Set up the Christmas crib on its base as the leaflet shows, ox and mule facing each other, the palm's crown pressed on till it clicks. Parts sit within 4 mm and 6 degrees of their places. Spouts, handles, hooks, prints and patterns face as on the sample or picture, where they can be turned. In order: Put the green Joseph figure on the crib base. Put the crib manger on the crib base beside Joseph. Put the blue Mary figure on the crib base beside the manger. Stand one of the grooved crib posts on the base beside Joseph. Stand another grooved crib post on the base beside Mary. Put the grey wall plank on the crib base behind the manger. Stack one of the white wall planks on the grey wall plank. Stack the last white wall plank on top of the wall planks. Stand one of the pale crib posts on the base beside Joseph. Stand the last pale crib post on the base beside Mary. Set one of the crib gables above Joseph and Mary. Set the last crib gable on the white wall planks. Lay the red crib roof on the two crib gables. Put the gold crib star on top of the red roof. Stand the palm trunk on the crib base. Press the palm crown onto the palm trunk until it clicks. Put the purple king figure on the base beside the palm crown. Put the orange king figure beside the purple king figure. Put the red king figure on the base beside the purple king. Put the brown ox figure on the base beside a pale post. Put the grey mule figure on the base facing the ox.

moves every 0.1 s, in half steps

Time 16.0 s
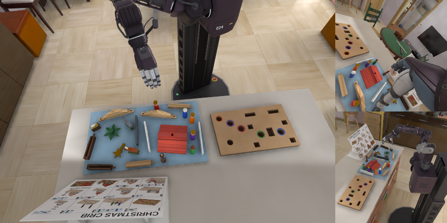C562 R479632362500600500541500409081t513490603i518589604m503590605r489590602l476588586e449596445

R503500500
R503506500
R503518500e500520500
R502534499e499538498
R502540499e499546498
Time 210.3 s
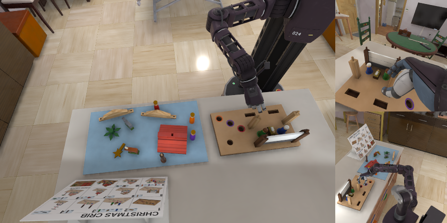C562 R590676352548588502503501400034t513516604i520563606m505562605r492534556l482533550e548635438

R402502522500506526500
R402502522500506526500
R401502521501506527500
R399502522501508527500
R402502522501508527500
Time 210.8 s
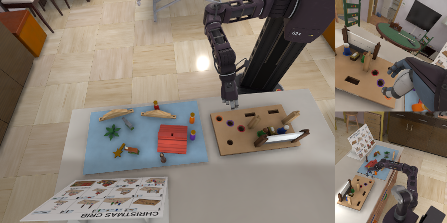C562 R560677358524597500496501400034t513516604i520563606m505562605r492534556l482533550e545635447

R401502523501506527500e496492524
R404502521502506524500
R408502520502506524500
R417504518502506522500
R433502516502506519500
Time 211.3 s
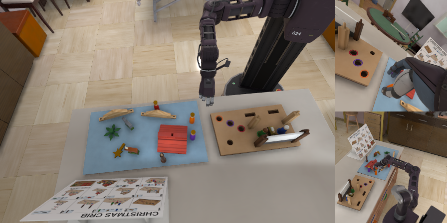C562 R535678362504600500490500400034t513516604i520563606m505562605r492534556l482533550e544634451

R459502510503504513500
R483500504
hold
hold
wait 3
R504498499
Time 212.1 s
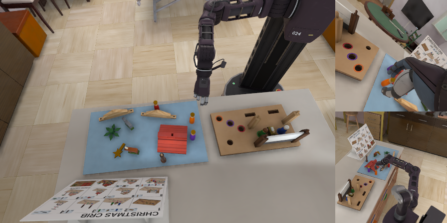C562 R531678363500600501489501401034t513516604i520563606m505562605r492534556l482533550e544634451

hold
hold
hold
B501499500
B503492500
B507480500
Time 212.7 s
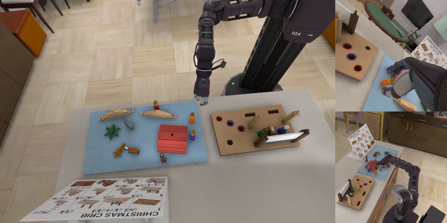C562 R531678363499600501489501401034t513516604i520563606m505562605r492534556l482533550e543634451

B512468499
B516458499
R497502500 B518451499
B520447499
B520447499
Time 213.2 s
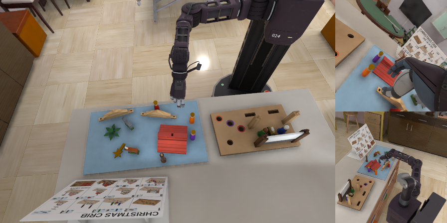C562 R503678361500600501489501401034t513516604i520563606m505562605r492534556l482533550e519634449

B519449499
B517454499
B514463499
B510474500
B506486500
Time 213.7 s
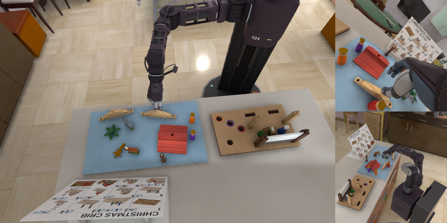C562 R482679359500600501488501401034t513516604i520563606m505562605r492534556l482533550e496634448

hold
hold
hold
hold
hold
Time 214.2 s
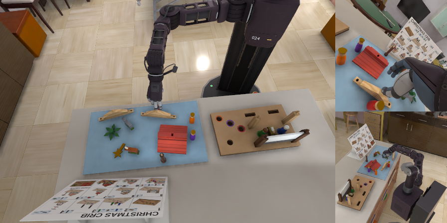C562 R481678359500600501489501401034t513516604i520563606m505562605r492534556l482533550e495634447

hold
hold
R501520502i500498499
R500542503t500509499i499494499m500496499r500500499
R498556504497502500500t500502500i500498500m500498500r499500500
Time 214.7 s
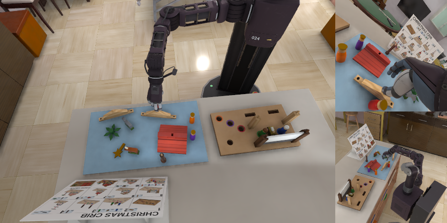C562 R481682359500600501488501401031t513518604i520560605m505562605r492534556l482533550e495636447

R501556504t501512498i499494499m500494499r500500499l500500499
R503548503t500498500i500501500m500500501r500500501l500499500
R503536500r500500501l500500501
R503520500t499494501r500500501l500500501
hold
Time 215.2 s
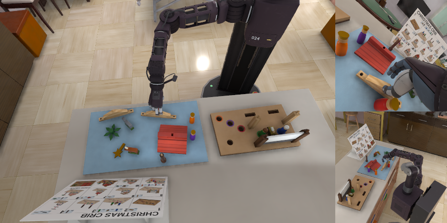C562 R480694360500600500488500401028t513519604i519559605m505560606r492534556l482533550e495639448

Rr500500499
hold
R501502502
R501522502
R503542500
R503546500
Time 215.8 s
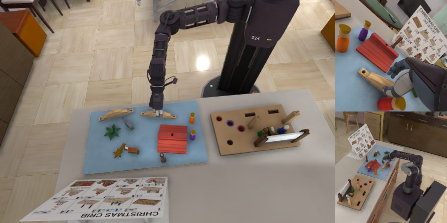C562 R481698360500600500488500401029t512518604i520560605m505560606r492534555l482533550e495641447

R500536500
R501520502
R503506500
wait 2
Rt500505500i500496500m500494499
hold
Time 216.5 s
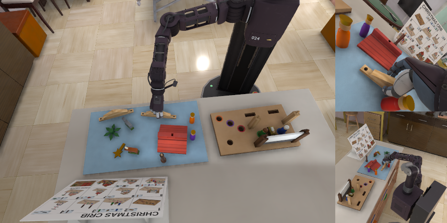C562 R480703360500600500488500401027t512519604i520559605m505559606r492534555l482533550e495643446

hold
Rt500504500i500496500m500496500
Rt500503500i500496500m500496500
Rt500503500i500496500m500496500
Rt500499500i500496500m500501500
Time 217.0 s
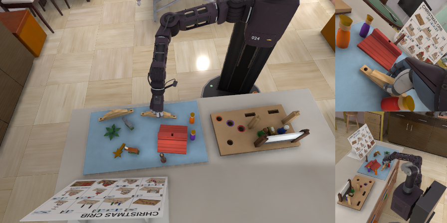C562 R480703360500600500488500401016t513524605i520553605m505552605r492534555l482533550e495643446

Ri500496500
Rt500505499i500499500m500497499
Rt501515496i499496498m500493497r500500498l500500498
Rt502522493i499493497m500490496
Rt502521492i499491496m500490496r500500497l501500498
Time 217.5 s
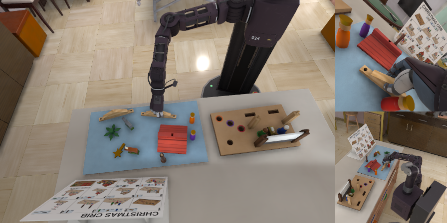C562 R480703360500600500488500401014t513525604i520552605m505552605r492534554l482533549e495643446

R503484500t502520493l501500498
R503462500i498490497r500500498
R510434500r500500498l500500498
R517412499500498500500r500500498l500500498e496468511
R536406497e499466506
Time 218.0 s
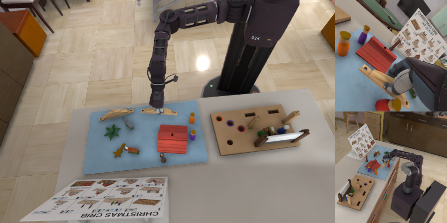C562 R481694360500600500488500401013t513526604i519552605m506552605r492534551l482533547e495639448

R559412491500496500500r500500498l500501498e500470500
R581430489500496500500
R595448488500494500500
R602466487500494500500r500501498l500501498
R610478486502494499500
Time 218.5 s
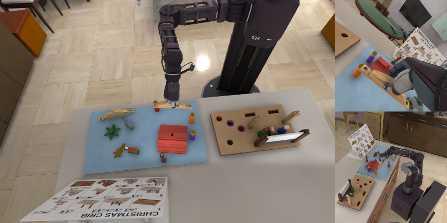C562 R502675357500600500492500400013t513526604i519551605m506552605r492534549l482534544e495633447

R610484486502494499500
R610484486500494500500e510484461
R610484486500494500500m499490495r499501500e513478456
R610484486500494500500
R610484486500494500500
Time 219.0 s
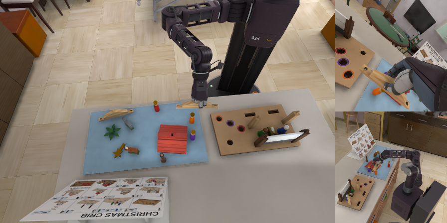C562 R530671354499600500497500400013t513526604i519551605m505551605r491535547l482535543e498629436

R610484486500494500500
R610484486502494499500
R608484485502494499500
R610484486500494500500e541476433
R610484486499494498500e549474433
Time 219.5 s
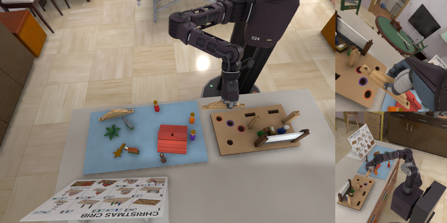C562 R555668351500600501502501400013t513526604i519551605m505551605r491535547l482535543e507625419

R608484487499494498500e557460436
R608484487500494500500e564456439
R608484487500494500500e569458442
R610484486500494500500e579456444
R610484486500494500500e581464448
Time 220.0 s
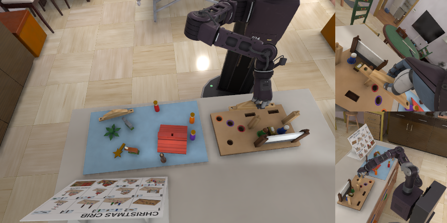C562 R586664347500600500507500400013t513526604i519551605m505551605r491535547l482535543e525614403

R608486487500494500500e584478451
R605492487499494498500e584480458
R596502489499494498500e583478466
R576514493e566492473
R543528496e539506481
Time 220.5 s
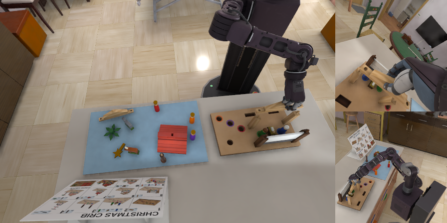C562 R611663344500600501512501401013t513526604i519551605m505551605r491535547l482535543e545609393

R517530499e516516487
Re503510495
R501504502
hold
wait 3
R500500503
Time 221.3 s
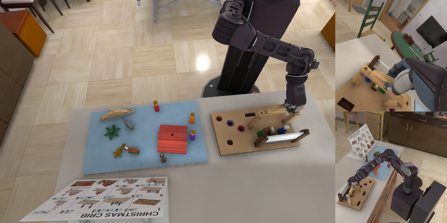C562 R613667344500600500512500401013t513526604i519551605m505551605r491535547l482535543e547611392

hold
hold
hold
Rt502519493m499490496r500501499l501499502
hold
Rl501499502
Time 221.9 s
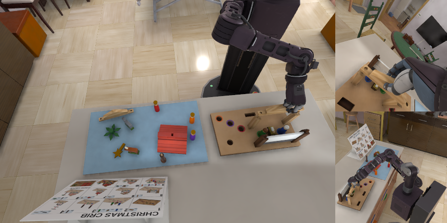C562 R613668344501600500512500401013t513526604i519551605m505551605r491536547l482534544e547611392

Rl501499501
hold
Rl501499501
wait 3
R503500500500500503500
R503502497498498504500
R502502496497498505500
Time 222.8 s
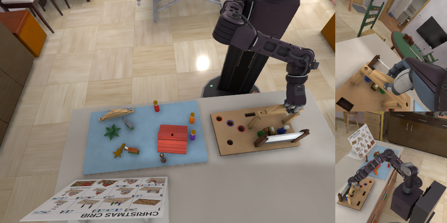C562 R613668344499600500513500401013t513526604i519552605m504551605r491536547l483532545e548611392

R502504496495500507500
R503504497
R503508500
R501510502
R501512502
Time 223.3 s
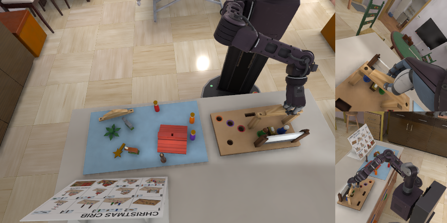C562 R613670343496600498513498401013t513526604i519552605m504551605r491536547l483532545e549611391

R501510502
R501510502500498500500
R501508502
R500508503500498500500
R501508504
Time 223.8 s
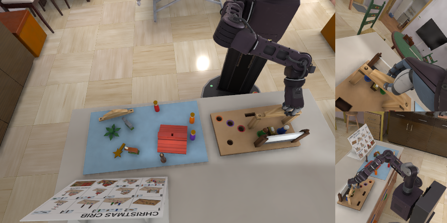C562 R613673343497600498514498401013t513526604i519552605m504551605r491536547l483532545e548613391

R501508504498498501500
R500508503
hold
hold
hold
R501504502
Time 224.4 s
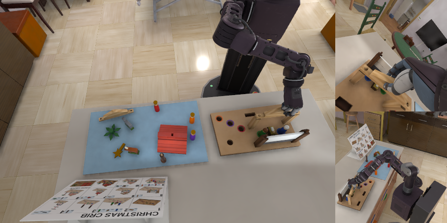C562 R613673343496600497515498401013t513526604i519552605m504551605r491536547l483532545e548614390

R501508502
R500510500
R500514500
R500518500
R500520500
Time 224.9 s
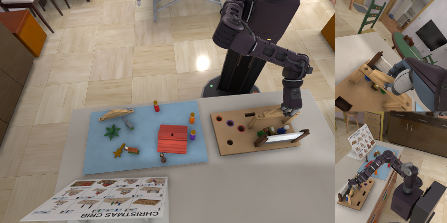C562 R613675343496600496515497401013t513526604i519551605m504551605r491536547l483532545e548615390

R501520502
R501522502
hold
hold
R503512500
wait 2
R500506500
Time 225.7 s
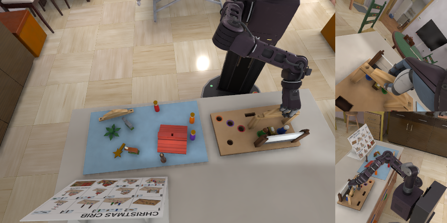C562 R613676343496600496515497401013t513526604i519551605m504551605r491536547l483532545e548616390

R500502500
R500500500
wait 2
Rt501510497i499495498m500495498
Rt499500500i500499500m500499500
Rt500498500i500502500m500502500
R501502502t500496500i500504500m500504500
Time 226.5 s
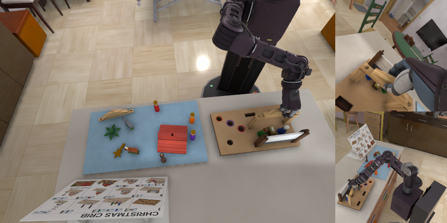C562 R612676343496600497515498401017t513524604i519553605m504553605r491536547l483532545e548616390

Rt500494500i500508500m500508500r500500501l500500501
R501500502t500494500m500508500r500497503
Rt500497500m501505500r500498505l500501503
Ri501501500r500499503l500500503
R501486502i501500500r500500502e501486504
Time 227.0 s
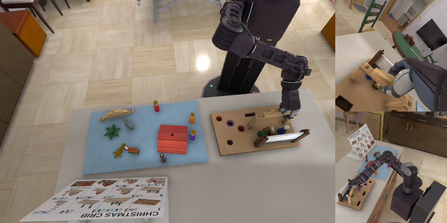C562 R612676343496600497515498401029t513518604i520560605m505560605r491534551l482533548e548616390

R501464502r500500502e499474508
R490446503l500500501e487468516
R468438508500498500500r500500502e466464528
R440450515r500500502l500500501
R417474521502498499500
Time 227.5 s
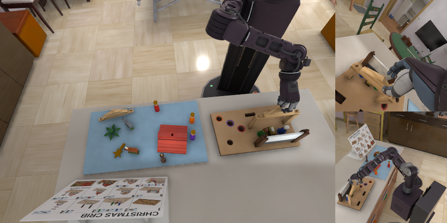C562 R603664345496600497516498401029t513518604i520560605m505560605r492534554l482532550e541608395

R402494522502498499500r500500502
R398504523502496499500
R399506525e415512563
R399508525500496500500e422512568
R401508523
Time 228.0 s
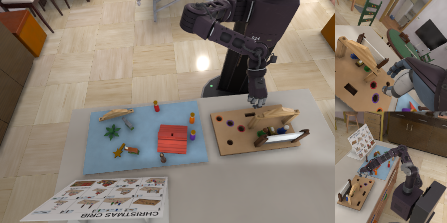C562 R579665350498600497518498402029t513518604i520560605m505560605r492534556l482532550e519611410

R399506522502496499500
R402506522
R405506522503498500500
R417508521501498502500
R429506516500498500500e471516554
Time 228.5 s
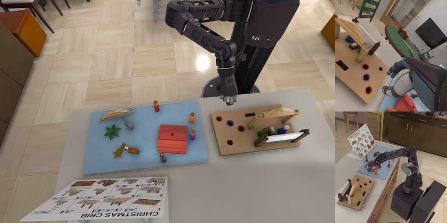C562 R554667355499600498521499402029t513518604i520560605m505560605r492534556l482532550e503618428

R450504512500498500500
R478500505
hold
hold
hold
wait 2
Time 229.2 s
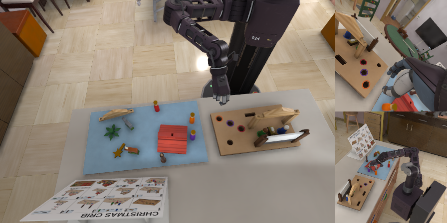C562 R547668357499600498522499402029t513518604i520560605m505560605r492534556l482532550e501619433

B502495500
B505486500
B509474500
B513464499
B516456499
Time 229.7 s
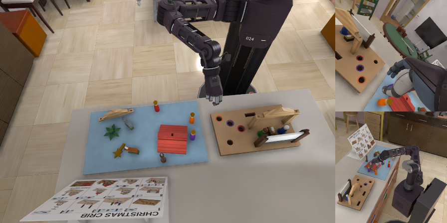C562 R537667356499600498522499402029t513518604i520560605m505560605r492534556l482532550e491619433

B518449499
B520444499
B521441499
B522440499
B521442499
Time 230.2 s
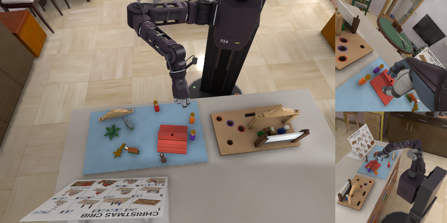C562 R505668354499600498521499402029t513518604i520560605m505560605r492534556l482532550e459619431

R506498501 B520443499
B519448499
B517454500
B513463500
B510472500
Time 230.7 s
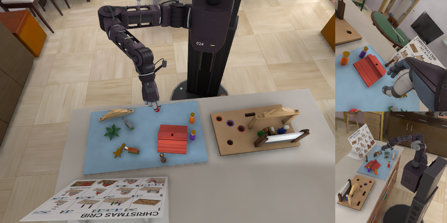C562 R477668352499600498521499402029t513518604i520560605m505560605r492534556l482532550e432619429

B506483499
B503493499
hold
hold
hold
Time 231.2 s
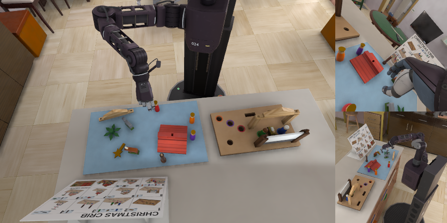C562 R473667352499600498521499402029t513518604i520560605m505560605r492534556l482532550e427619429

hold
hold
hold
hold
R477498506
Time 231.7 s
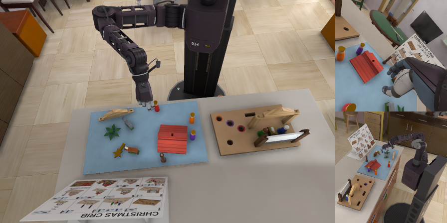C562 R472668352499600498521499402029t513518604i520560605m505560605r492534556l482532550e427619429

R448498511500498500500
R421498517
R411498520502496499500
R407498521
R404498521501496502500
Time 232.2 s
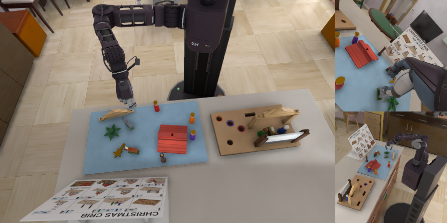C562 R450667356500600499523499403029t513518604i520560605m505560605r492534556l482532550e422625441

R402500522501496502500
R402504522e493514536
R407518521500498500500e495512529
R415536519500496500500
R430558515
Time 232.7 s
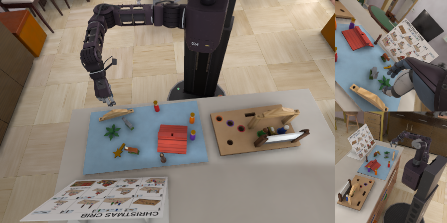C562 R426673361500600499527499404029t513518604i520560605m505560605r492534556l482532550e420629449

R446574513501498502500
R468580508
R485578504
R496564501
R500548500
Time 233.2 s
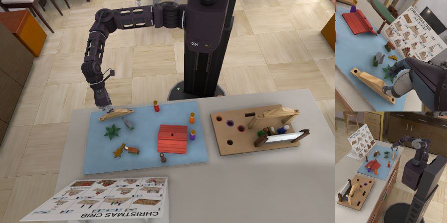C562 R419690363500600500527500404029t513518604i520560605m505560605r492534556l482532550e420635449

R503524500
R503508500
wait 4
R503498500
hold
R504498499
hold
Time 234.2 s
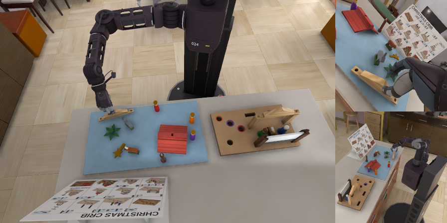C562 R419694362500600500527500404029t513518604i520560605m505560605r492534556l482532550e420636448

R503498500
hold
R501510502
R501530502
R500542500
R502540499
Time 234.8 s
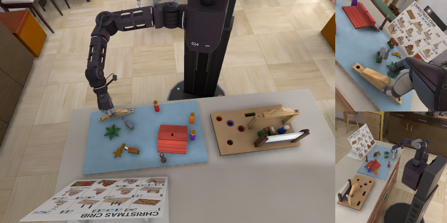C562 R419700362500600500527500404029t513518604i520560605m505560605r492534556l482532550e420638447

R503526500e499504493
Re498498494
R503500500
hold
hold
Rt500505500i500494500m500495500
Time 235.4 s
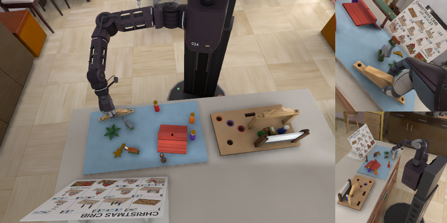C562 R419702362500600500527500404029t513518604i520560605m505560605r492534556l482532550e420638446

hold
Ri500494500m500495500
Rt500504500i500494500m500495500
Rt500503500i500494500m500495500
Rt500504500i500494500m500495500
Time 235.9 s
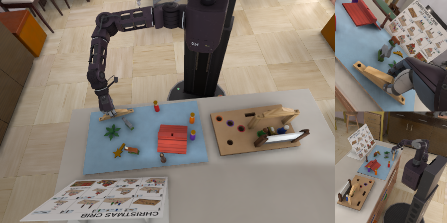C562 R419702362500600500527500404016t513524605i520552606m505552605r492534556l482532550e420638446

Rt500499500i500499499m500495500
Rt500505499i499496499m500498499
Rt501514496i498493497m499496497r500500498l501501499
Rt502522492i498489496m499493496l501500498
R501488502t502522492i498489496m499492496r500500497
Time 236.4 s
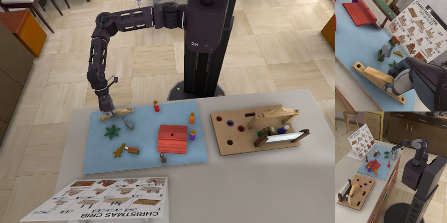C562 R419702362500600500527500404014t512525604i520550606m505551605r492534554l482533549e420638446

R501466502i498488496m500491496l501500498
R502438499r500500498l501500498
R503416500r500500498
R504404499r500500498l500500498
R507398497500502500500
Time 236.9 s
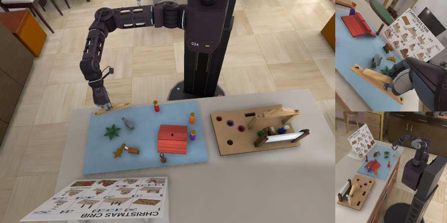C562 R419684362500600500527500404013t512525604i520550606m506551605r492534551l483533546e420634449

R516402487502506499500r500500498l500500498e503470497
R526406479502512499500e504466486
R542420463500518500500e507464477
R556440452500526500500t503521492r500501498l500501499e510464461
R567462443500532500500
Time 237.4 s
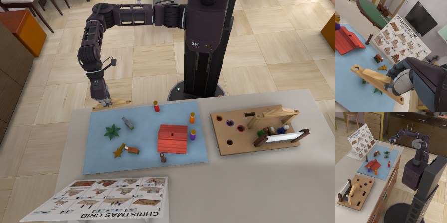C562 R427665355500600500514500401013t512525604i520550606m506551605r492534549l482533544e421625444

R572480439500534500500
R574492438500534500500
R570496441499534498500
R563498447499530498500
R553498457500526500500e527476445
